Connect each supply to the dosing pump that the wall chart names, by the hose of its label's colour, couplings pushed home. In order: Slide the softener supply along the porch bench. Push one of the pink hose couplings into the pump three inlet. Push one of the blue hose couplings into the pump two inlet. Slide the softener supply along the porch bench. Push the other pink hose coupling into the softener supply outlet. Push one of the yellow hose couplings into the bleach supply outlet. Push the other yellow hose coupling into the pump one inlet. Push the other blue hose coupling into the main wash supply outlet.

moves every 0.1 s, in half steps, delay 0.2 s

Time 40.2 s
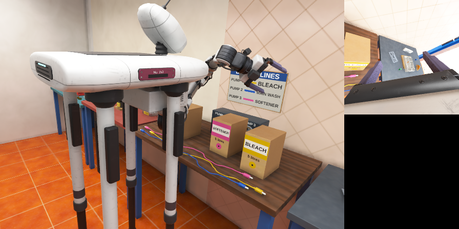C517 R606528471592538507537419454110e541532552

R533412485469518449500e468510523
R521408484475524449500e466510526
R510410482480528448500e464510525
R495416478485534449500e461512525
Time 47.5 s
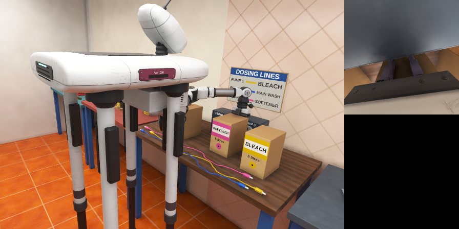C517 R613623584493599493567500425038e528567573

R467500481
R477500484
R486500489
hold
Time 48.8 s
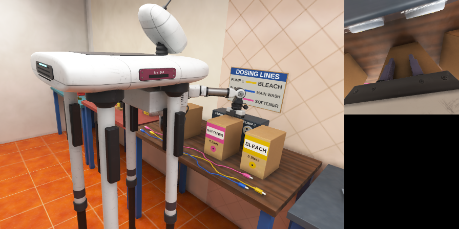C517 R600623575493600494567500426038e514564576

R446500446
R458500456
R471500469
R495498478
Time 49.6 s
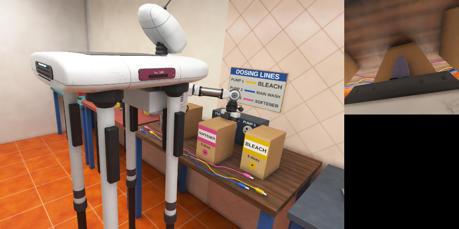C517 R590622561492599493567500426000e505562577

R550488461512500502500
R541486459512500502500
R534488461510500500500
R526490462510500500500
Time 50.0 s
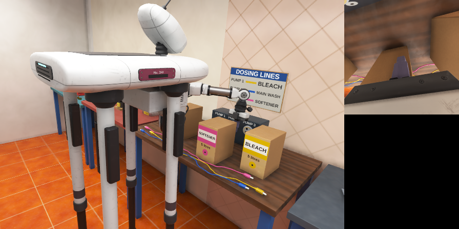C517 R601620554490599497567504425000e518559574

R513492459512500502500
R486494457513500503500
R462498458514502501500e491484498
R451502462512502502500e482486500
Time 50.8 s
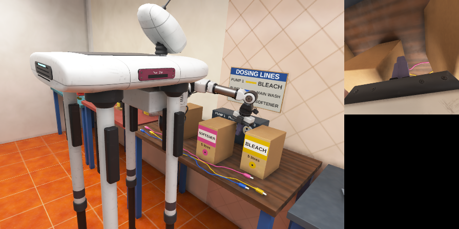C517 R597618537488598514566518427000e524551570

R472522487
R474518500
R476512511
R478506518
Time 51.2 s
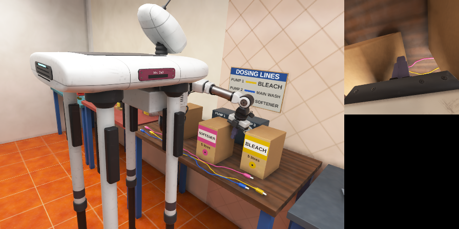C517 R590621533487598517566521427000e522550571

R478502521
R472502529
R467502535
R468502533
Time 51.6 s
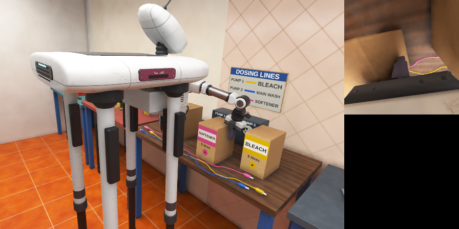C517 R587623534489598515565519427000e517551572

R472502529
R477502522
R483502517503500503500
R495498506505498497500
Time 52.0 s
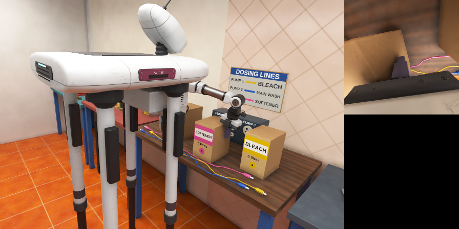C517 R582623539489598515566519427000e510551573

R507490495508494491500e500498500
R514464486511492480500e496510505
R516434480511490470500e482502503
R505412484511490468500e463480495
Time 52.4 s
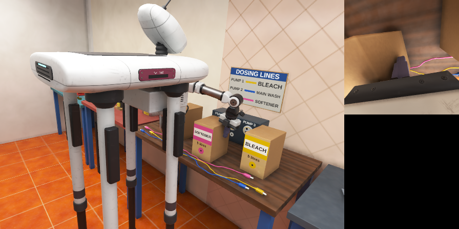C517 R582622540493598517568518429000e508551573

R492400491510490472534e450464488
R482400493507492475500
R478410492506494479500
R479432494504496485500
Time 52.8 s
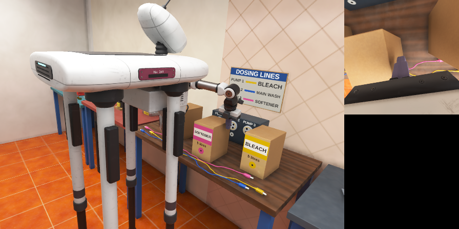C517 R583605537512596525576507435000e501548572

R487458494503496490500
R494480498
hold
R500500500
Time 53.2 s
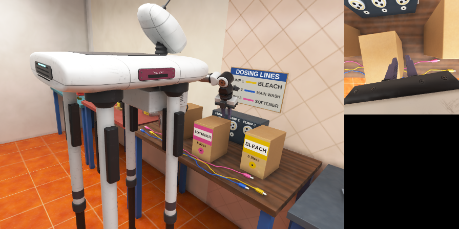C517 R579590535523593529579500438029e492543570

hold
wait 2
B496499500
B486494500
B472487501
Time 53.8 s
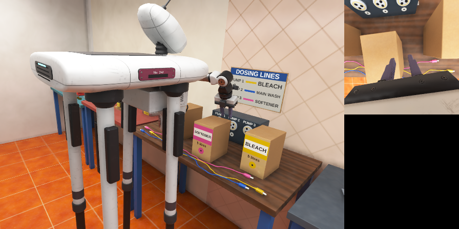C517 R579589535523593529579500439034e492543570

B459480501
B451477502
B449476502
B453478501
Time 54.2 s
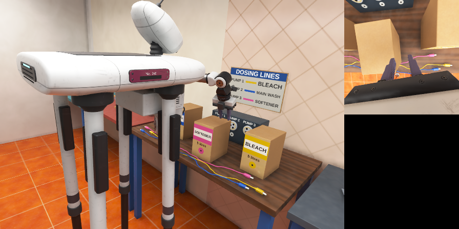C517 R573589522523593529579500439034e487543559

B462482501
B476489501
B491496500
hold
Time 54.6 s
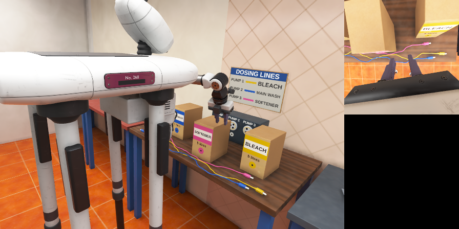C517 R564589503523593530579500439034e478543539

hold
hold
hold
hold
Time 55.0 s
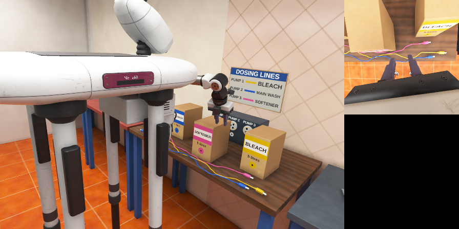C517 R564589503523593530579500439034e477543537

hold
R489504514500496500500
R472508531501490498500
R447514558501482498500
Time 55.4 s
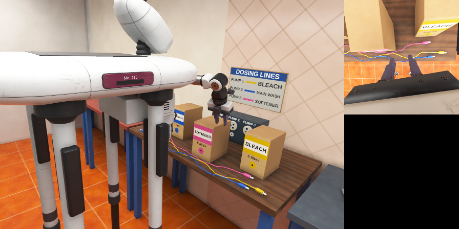C517 R564589503523593530580500439034e477543537

R425518578503476500500
R409520586503474500500
R402518585503476500500
R399518585503476500500
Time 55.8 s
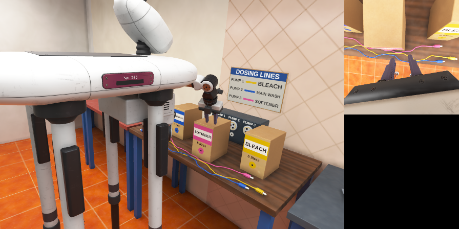C517 R552592517519592534587500451034e463547536

R400520584503476500500e391556457
R405524587504478501500
R409526591504478501500
R416530596503478500500
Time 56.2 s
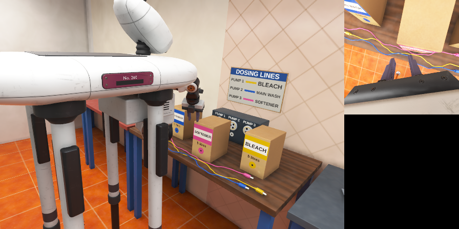C517 R530596534514591538594499467034e438558528

R422534599503476500500
R426536602504476501500
R429538602504478501500
R431540603503478500500
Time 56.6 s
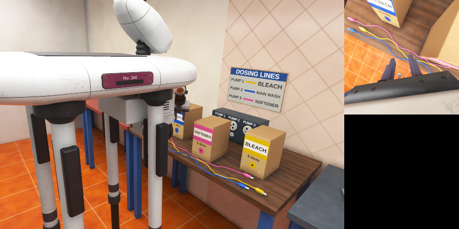C517 R513603555507590542599500483034e422568518

R432540605503478500500
R431540606504476501500
R434542606504476501500
R435544604506476499500
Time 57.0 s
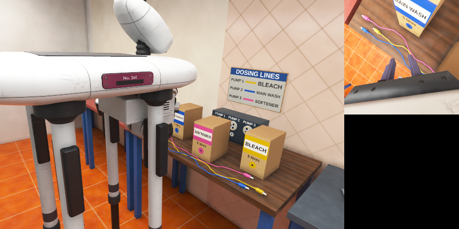C517 R498612577500590544600500499034e417575514

R436544606504476501500
R438544607504476501500
R441544607504474501500
R441546607506472499500
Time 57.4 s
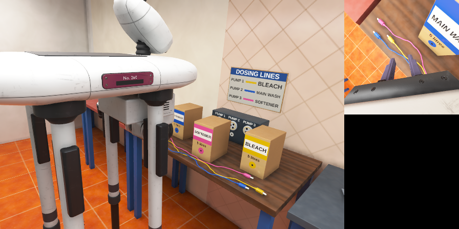C517 R483621599492589545599500517034e418579515

R441548607507470501500
R444550606506468502500
R448550605506464502500
R455552595507458504500
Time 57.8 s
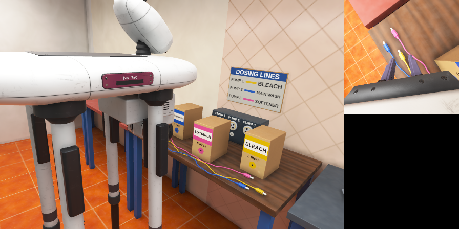C517 R470632621482588545593500537034e424584522

R464548579507456504500
R481532549506464502500
R494516523506476502500
R501504508
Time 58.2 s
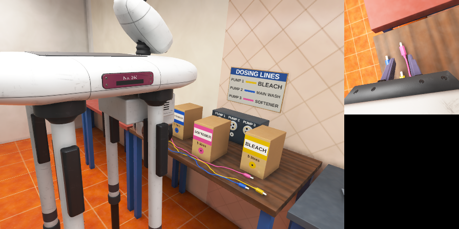C517 R460643639467586540578500563034e439588533

R503500503502496501500
hold
hold
hold
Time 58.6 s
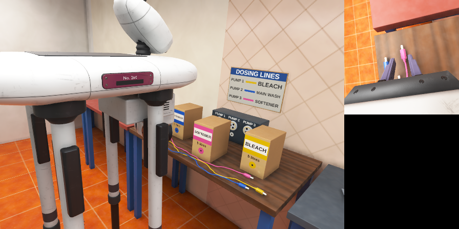C517 R459644640463585538572500569034e444589535

hold
R500500503
hold
R502500501
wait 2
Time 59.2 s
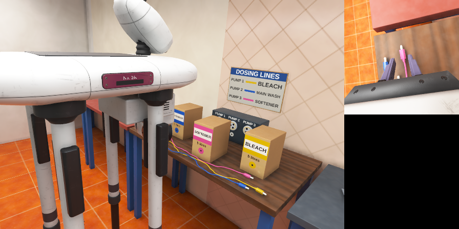C517 R460644641463585538573500569034e444589536

hold
R496510505
R494522511
R491538514
R489544514500502500500
R487540513
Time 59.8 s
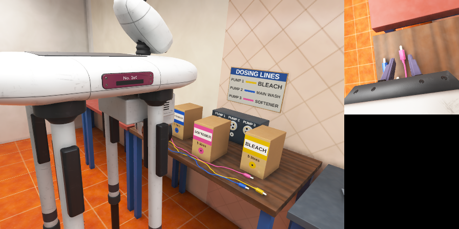C517 R459646642463585538572500569034e445590536

R490528510
R495518506
hold
R499502502
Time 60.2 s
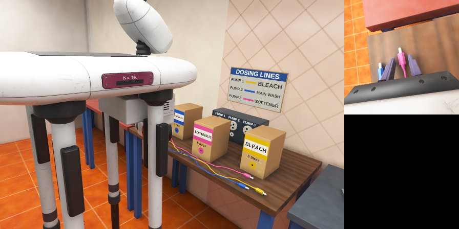C517 R457654644464585539573500568034e448594537

R500500500
R500500500500500500466
hold
hold
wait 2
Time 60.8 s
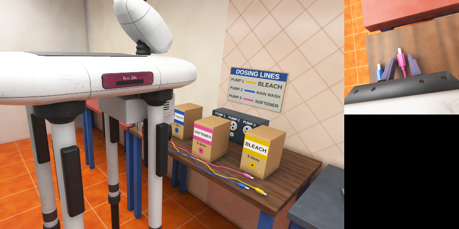C517 R456655645464585539573500568034e449594537

hold
hold
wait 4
Re500474503
R502500501e503450505
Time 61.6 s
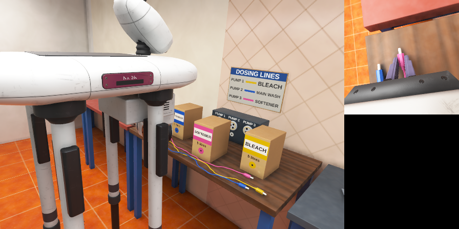C517 R456655645464585539573500568016e449594537

Re508448509
Re509450505
Re511450506
hold
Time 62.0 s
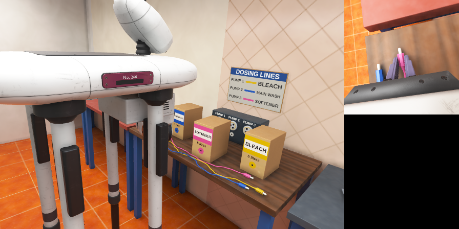C517 R457655645463585539573500568016e449587538

R501502498e523444506
Re537426512
R502500501e538446511
Re531466507
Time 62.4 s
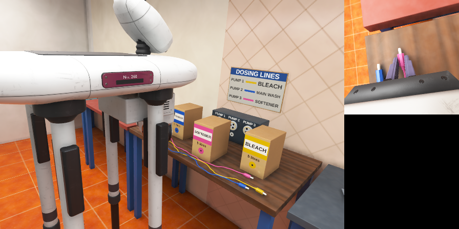C517 R457655645464585539573500568016e452579539

Re529470506
R500498500
hold
hold
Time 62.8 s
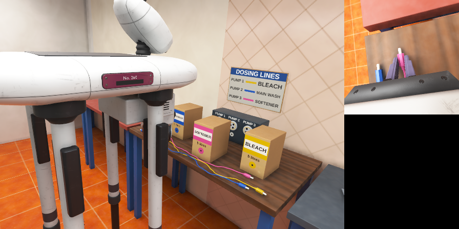C517 R457655645464585538573500568016e459569541

R501482498
R506462492500502497500e480476489
R523438475499508494500e454462478
R542428455498516493500e429456460
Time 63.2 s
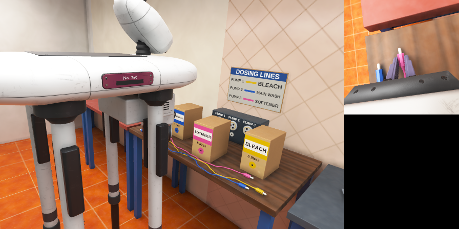C517 R457654645464585538573501568016e459568541

R566436432498526490500e419462454
R581456417496532486500e425460449
R591470409495540481500e432462447
R593476403493544476500e428486446
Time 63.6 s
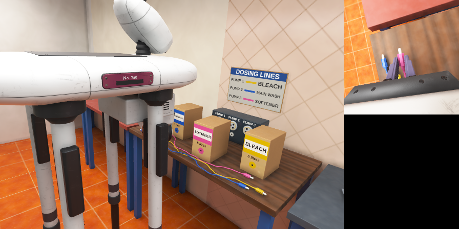C517 R468640633475587542582496557016e443557531

R594478401491548477500e431506451
R593478403491550480500
R591478402490546484500
R589476397489540488500
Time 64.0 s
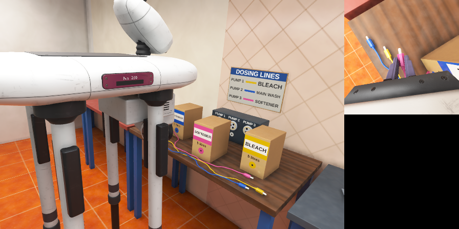C517 R485634616499590543593486533016e432555523

R589474397488534493500e486498486
R590472403488532495500e493516499
R598470422490532500500e515512520
R610466445492534501500
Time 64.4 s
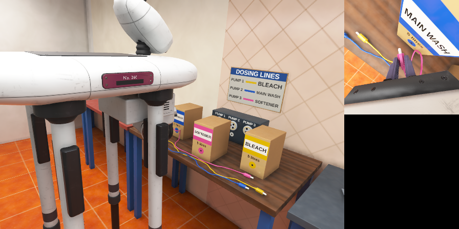C517 R503628595518592534597478506016e426553517

R619464481493532505500
R618466514495528509500
R618468533497522510500
R617470537500518510500
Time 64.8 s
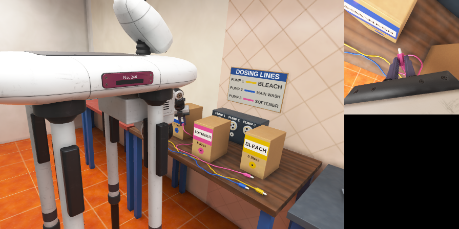C517 R526621584524594524597480484016e434554524

R618472533503514513500
R621476527504512514500
R623482518506510515500
R623490511507508514500
